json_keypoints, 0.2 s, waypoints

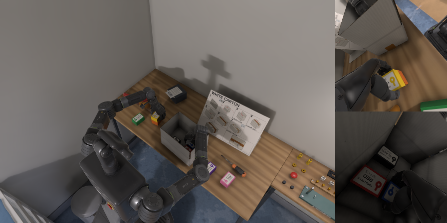R 548 -14 834, 0 -26 -97, 3 97 -26, 59, tips 16 9 124, 21 83 125, 4 83 126, -13 82 121, -27 81 109. L 536 321 868, -6 25 -97, -22 94 26, 56, tips 15 -10 125, 21 -81 126, 4 -81 126, -12 -81 122, -27 -80 109. Base. Camera -134 -522 2273, 42 45 -78, 70 -71 -3
{"right": {"points": [548.8, 17.4, 949.7, 547.1, -52.1, 844.1, 549.2, 24.4, 823.5], "thumb": [15.8, 9.0, 124.1], "index": [21.1, 83.4, 125.3], "middle": [4.2, 83.1, 125.8], "ring": [-12.8, 82.0, 121.3], "little": [-27.3, 81.1, 109.3]}, "left": {"points": [543.1, 290.5, 983.5, 527.2, 356.2, 877.4, 543.9, 285.1, 857.8], "thumb": [15.1, -10.2, 124.5], "index": [20.7, -80.6, 125.5], "middle": [4.1, -81.0, 125.5], "ring": [-12.3, -80.8, 121.9], "little": [-27.4, -80.3, 109.2]}, "base": [0.0, 0.0, 0.000]}

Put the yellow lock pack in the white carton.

{"right": {"points": [548.7, 17.3, 949.8, 547.0, -56.0, 845.2, 549.3, 28.2, 822.6], "thumb": [15.3, 4.8, 124.1], "index": [21.1, 86.9, 125.2], "middle": [4.3, 87.6, 125.7], "ring": [-12.7, 87.4, 121.4], "little": [-27.3, 86.8, 109.2]}, "left": {"points": [543.0, 290.6, 983.7, 528.8, 349.0, 875.5, 542.2, 292.3, 860.0], "thumb": [15.6, -19.5, 124.0], "index": [20.7, -77.2, 125.0], "middle": [4.1, -79.4, 125.3], "ring": [-12.4, -77.1, 121.8], "little": [-27.4, -78.5, 109.2]}}
